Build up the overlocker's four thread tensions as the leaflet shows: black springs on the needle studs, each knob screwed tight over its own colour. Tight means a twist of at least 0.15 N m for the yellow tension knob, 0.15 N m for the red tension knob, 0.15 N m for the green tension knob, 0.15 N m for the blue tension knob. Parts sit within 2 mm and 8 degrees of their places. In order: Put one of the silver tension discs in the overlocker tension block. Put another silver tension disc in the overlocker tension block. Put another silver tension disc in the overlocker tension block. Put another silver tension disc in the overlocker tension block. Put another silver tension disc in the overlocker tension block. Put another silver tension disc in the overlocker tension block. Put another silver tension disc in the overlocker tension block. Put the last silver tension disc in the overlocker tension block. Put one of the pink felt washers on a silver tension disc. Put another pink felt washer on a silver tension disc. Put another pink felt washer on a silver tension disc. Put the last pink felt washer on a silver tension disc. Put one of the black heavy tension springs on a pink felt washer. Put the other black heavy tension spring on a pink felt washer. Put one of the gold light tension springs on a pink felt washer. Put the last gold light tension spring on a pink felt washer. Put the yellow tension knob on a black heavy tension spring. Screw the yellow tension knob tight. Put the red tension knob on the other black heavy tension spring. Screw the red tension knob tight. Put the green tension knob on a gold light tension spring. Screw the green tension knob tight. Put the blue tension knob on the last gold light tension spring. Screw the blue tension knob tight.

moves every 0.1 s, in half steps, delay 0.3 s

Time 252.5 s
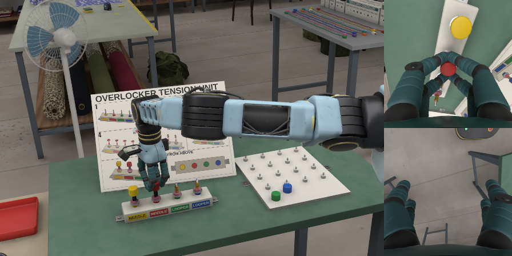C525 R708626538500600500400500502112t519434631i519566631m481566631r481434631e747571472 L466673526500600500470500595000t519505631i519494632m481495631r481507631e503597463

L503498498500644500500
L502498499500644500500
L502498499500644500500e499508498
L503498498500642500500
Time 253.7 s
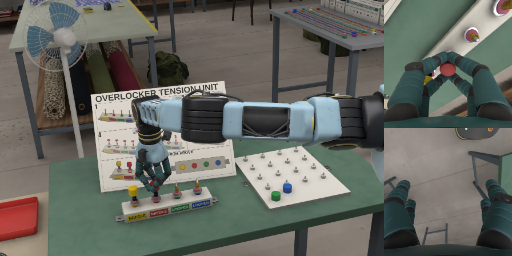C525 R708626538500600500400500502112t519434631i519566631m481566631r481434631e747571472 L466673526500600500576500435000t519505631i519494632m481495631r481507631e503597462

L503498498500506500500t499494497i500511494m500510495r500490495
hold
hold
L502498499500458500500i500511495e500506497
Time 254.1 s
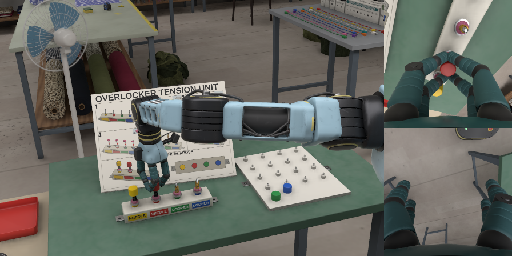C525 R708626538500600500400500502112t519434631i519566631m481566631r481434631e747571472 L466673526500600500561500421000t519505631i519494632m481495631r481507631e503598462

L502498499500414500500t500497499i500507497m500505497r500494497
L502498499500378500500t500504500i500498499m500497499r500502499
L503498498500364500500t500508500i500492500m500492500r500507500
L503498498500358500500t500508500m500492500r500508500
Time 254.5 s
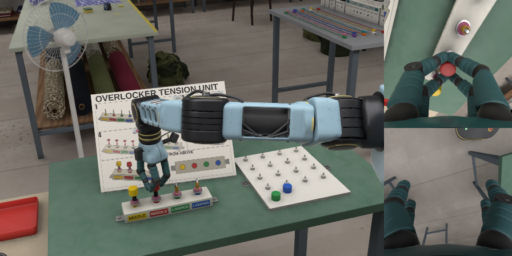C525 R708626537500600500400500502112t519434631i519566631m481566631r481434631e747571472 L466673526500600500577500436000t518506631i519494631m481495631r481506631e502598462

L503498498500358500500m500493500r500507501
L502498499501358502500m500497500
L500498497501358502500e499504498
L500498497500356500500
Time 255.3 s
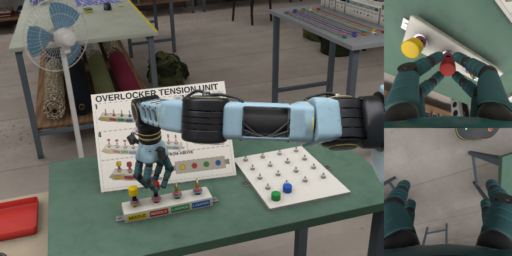C525 R708626537500600500400500502112t519434631i519566631m481566631r481434631e747571472 L466673526500600500552500586012t518514631i519486631m481486631r481515631e503598462

L500498497500358500500
L500498497500358500500
L503498498500358500500
L503498498500358500500e498504501
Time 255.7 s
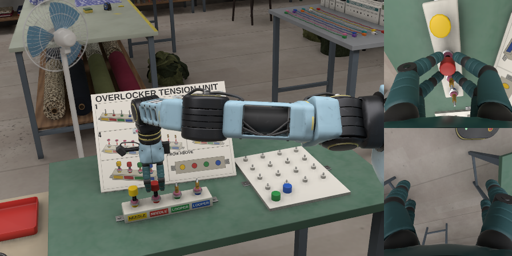C525 R708626538500600500400500502112t519434631i519566631m481566631r481434631e747571472 L466673527500600500457500590012t518515631i519486631m481486631r481515631e503597463

L502498499500356500500
L502498499500356500500
L500498497500356500500
L500498497500358500500
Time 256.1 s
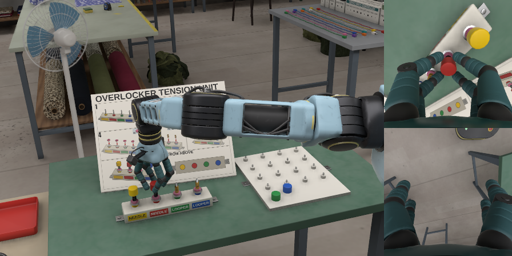C525 R708626537500600500400500502112t519434631i519566631m481566631r481434631e747571472 L466673527500600500403500525012t518515631i519486631m481486631r481515631e503596462

L502498499500358500500
L503498498500358500500
L502498499502358499500
L500498497502358499500
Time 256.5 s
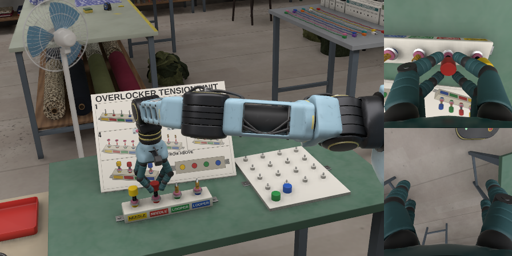C525 R708626538500600500400500502112t519434631i519566631m481566631r481434631e747571472 L466673527500600500419500441012t518515631i519486631m481486631r481515631e503596463

L500498497502362499500t500495500i500506500m500505500r500494500e498504501
L502498499500386500500
L502498499500418500500t500495500i500506500m500505500r500494500
L500498497500454500500t500495500i500506500m500505500r500494500
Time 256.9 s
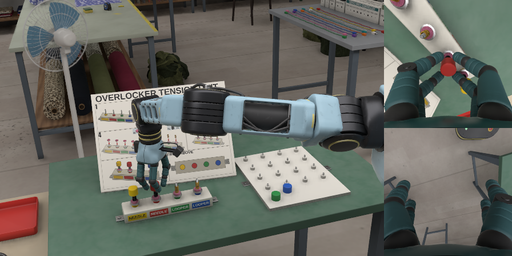C525 R708626538500600500400500502112t519434631i519566631m481566631r481434631e747571472 L466673526500600500491500400008t518512631i519488631m481487631r481513631e503595463

Lt500495500i500505500m500505500r500494500
L503498498t500499499i500502499m500502499r500498499
Lt500495498i500508497m500507497r500492497
L503500498500500500500t500493497i500512495m500511495r500489495
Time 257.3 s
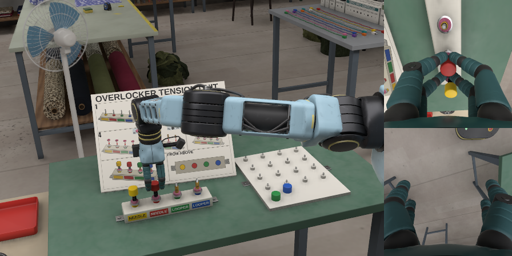C525 R708626538500600500400500502112t519434631i519566631m481566631r481434631e747571472 L466673526500600500519500402000t518507631i519493632m481492631r481507632e503595463

Lt500492497i500513494m500512495r500488494
L502498499500506500500t500495498i500509496m500508497r500492496
L502498499500542500500i500508497r500493497
L502498499500584500500t500494498i500509496m500508497r500491496
L502498499500618500500i500510495m500509496r500490495
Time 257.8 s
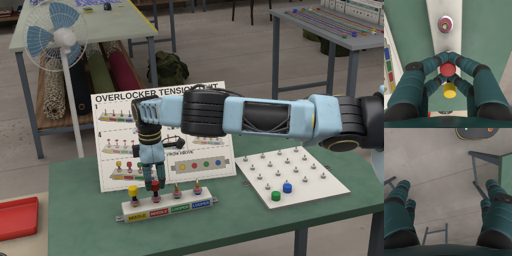C525 R708626538500600500400500502112t519434631i519566631m481566631r481434631e747571472 L466673526500600500517500401000t518506631i519495631m481494631r481506631e503595463

L503498498500634500500t500493497i500512494m500510495r500488495
L503498498500642500500t500492496i500513493m500512494r500487494
L503498498500644500500t500491496i500514493m500513494r500486493
L502498499500644500500
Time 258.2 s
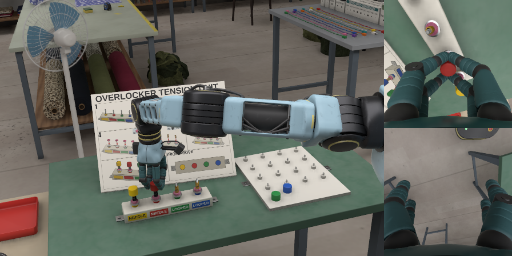C525 R708626538500600500400500502112t519434631i519566631m481566631r481434631e747571472 L466673526500600500449500414000t518506631i519495631m481495631r481506631e503595463

L502498499501642502500e499506496
L502498499501642502500
L502498499500642500500
L502498499500644500500
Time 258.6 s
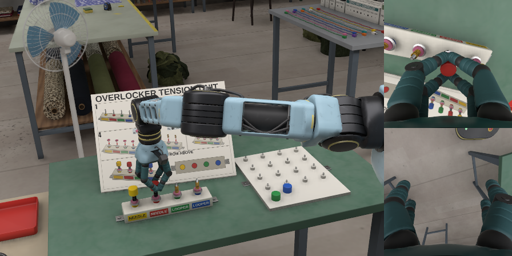C525 R708626538500600500400500502112t519434631i519566631m481566631r481434631e747571472 L466673526500600500404500474000t519506631i519495631m481495631r481506631e503596463

L502498499500644500500
L502498499501644502500
L503498498501642502500
L503498498500642500500e499508496
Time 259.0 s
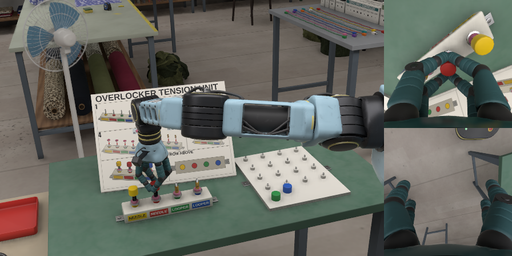C525 R708626538500600500400500502112t519434631i519566631m481566631r481434631e747571472 L466673526500600500425500566000t519506631i519494631m481495631r481506631e503596463

L502498499500642500500
L502498499500644500500
L503498498501644502500
L503498498500644500500
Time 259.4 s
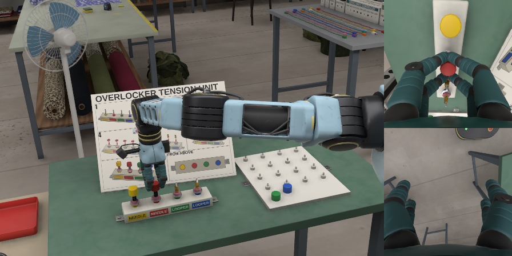C525 R708626538500600500400500502112t519434631i519566631m481566631r481434631e747571472 L466673526500600500491500600000t519506631i519494631m481495631r481506631e503597462

L503498498500642500500
L502498499500642500500
L503498498500642500500
L503498498500644500500
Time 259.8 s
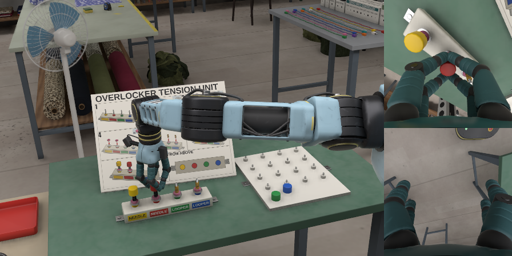C525 R708626538500600500400500502112t519434631i519566631m481566631r481434631e747571472 L466673526500600500571500570000t519505631i519494631m481495631r481506631e503597462

L503498498500644500500e499508498
L502498499500642500500
L502498499500638500500
L503498498500614500500
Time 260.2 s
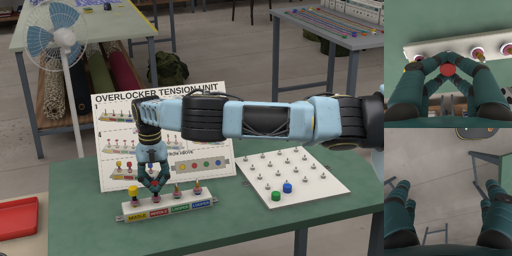C525 R708626538500600500400500502112t519434631i519566631m481566631r481434631e747571472 L466673526500600500599500490000t519505631i519494631m481495631r481506631e503597462

L503498498500582500500
L503498498500546500500
hold
Lt500493497i500513494m500511495r500487494
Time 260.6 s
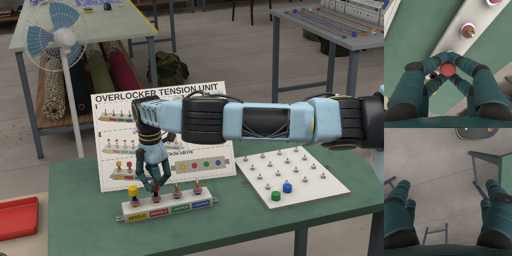C525 R708626538500600500400500502112t519434631i519566631m481566631r481434631e747571472 L466673526500600500565500424000t519505631i519494631m481495631r481506631e502598462

Lt500494497i500512494m500510495r500488495
Lt500493497i500513494m500511495r500487494
L502498499500494500500i500514493m500512494
L502498499500458500500t500496497i500509495m500507496r500492495
L502498499500416500500t500503499i500499498m500498499r500501498
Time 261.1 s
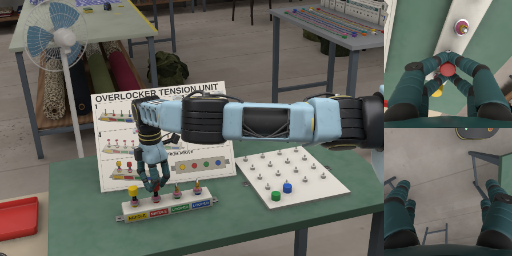C525 R708626538500600500400500502112t519434631i519566631m481566631r481434631e747571472 L466673526500600500562500421000t519506631i519494632m481495631r481506631e503598462

L503498498500382500500t500508500i500492500m500492500r500508500
L503498498500366500500i500491500m500492500r500508500
L503498498500360500500t500506501r500507501e500502497
L502498499501358502500
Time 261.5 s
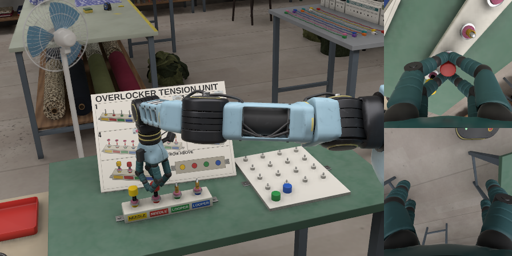C525 R708626538500600500400500502112t519434631i519566631m481566631r481434631e747571472 L466673526500600500588500452000t519509630i519493630m481492631r481508630e503598462

L502498499501358502500
L500498497500356500500
L500498497502356499500
L502498499500358500500
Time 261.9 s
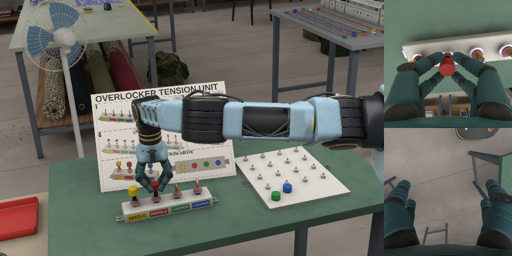C525 R708626537500600500400500502112t519434631i519566631m481566631r481434631e747571472 L466673527500600500593500536013t519515631i519486631m481486631r481514631e502598462

L502498499500358500500
L502498499500358500500e500500500
L500498497500358500500
L500498497500358500500
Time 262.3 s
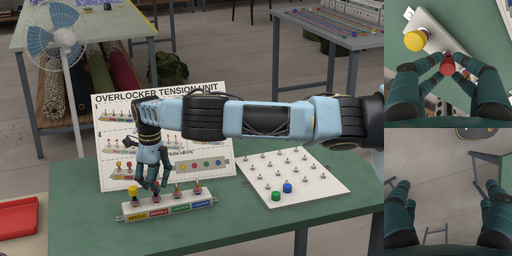C525 R708626537500600500400500502112t519434631i519566631m481566631r481434631e747571472 L466673526500600500532500595013t519515631i519485631m481486631r481514631e503597463

L500498497500358500500
L502498499500356500500
L503498498500356500500e500500500
L503498498500358500500
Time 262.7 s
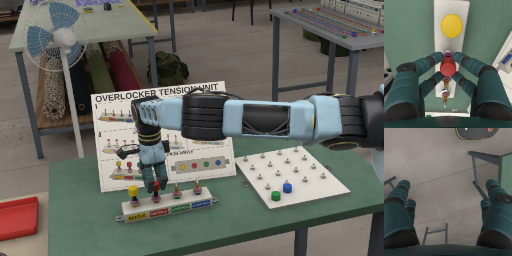C525 R708626537500600500400500502112t519434631i519566631m481566631r481434631e747571472 L466673526500600500448500585013t519515631i519485631m481485631r481514631e503596463

L502498499500358500500
L502498499500358500500
L502498499499358498500
L500498497500358500500
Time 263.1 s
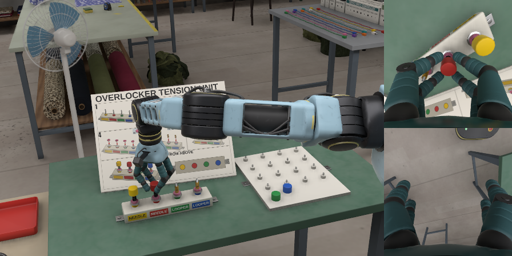C525 R708626537500600500400500502112t519434631i519566631m481566631r481434631e747571472 L466673526500600500401500515013t519515631i519485631m481485631r481514631e503596463

L500498497500358500500e500502500
L500498497500356500500
L502498499502356499500
L502498499502362499500t500495500i500504500m500504500r500495500
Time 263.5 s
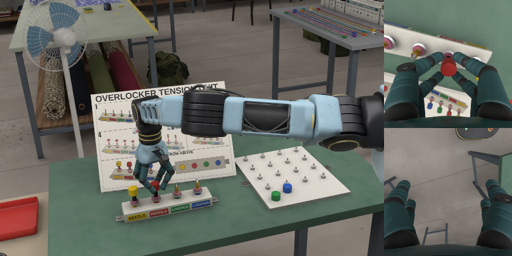C525 R708626538500600500400500502112t519434631i519566631m481566631r481434631e747571472 L466673526500600500425500434013t519515631i519485631m481485631r481514631e503595463

L502498499500388500500
L502498496500418500500t500495500i500504500m500504500r500495500
L502498499500454500500t500495500i500505500m500504500r500495500
Lt500495500m500504500r500495500
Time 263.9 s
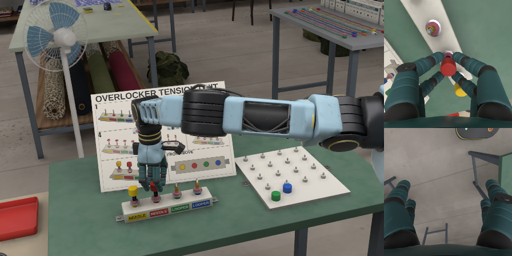C525 R708626538500600500400500502112t519434631i519566631m481566631r481434631e747571472 L466673526500600500505500400006t519511631i519488631m481488631r481511631e503595463

Lt500495500i500505500m500504500r500495500
Li500505500m500504500
Lt500498499i500502499m500502499r500497498
L503498498500506500500t500496497i500505497m500505497r500493496
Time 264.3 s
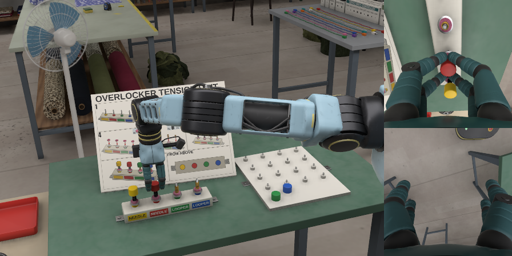C525 R708626537500600500400500502112t519434631i519566631m481566631r481434631e747571472 L466673527500600500519500402000t519506631i519492631m481492631r481507632e503595464

L503498498500542500500i500505497
L502498499500584500500t500495498i500507497m500506498r500492497
L502498499500618500500t500495498m500506498e499508496
L503498498500634500500t500494498i500508497m500507497r500491496
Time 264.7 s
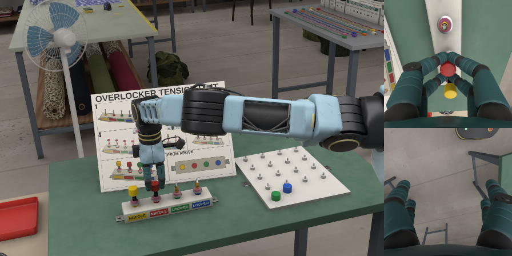C525 R708626538500600500400500502112t519434631i519566631m481566631r481434631e747571472 L466673526500600500505500400000t519505630i519493631m481493630r481506631e503595464

L502498499500640500500t500493497i500510496m500509496r500490495
L502498499500642500500i500511495m500510496r500488495
L503498498500642500500t500492496i500512494m500511495r500487494
L503498498501644502500t500491496i500513493m500512494r500486493
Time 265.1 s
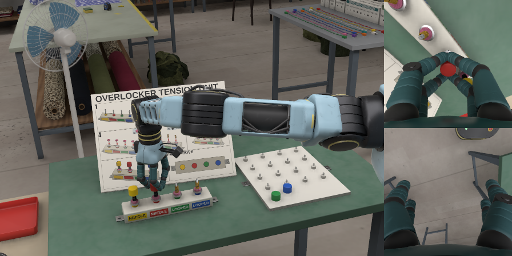C525 R708626538500600500400500502112t519434631i519566631m481566631r481434631e747571472 L466673526500600500431500427000t519505631i519493631m481494630r481506631e503596463

L503498498501644502500i500513494
L502498499500644500500e501508494
L502498499500642500500
L502498499500642500500
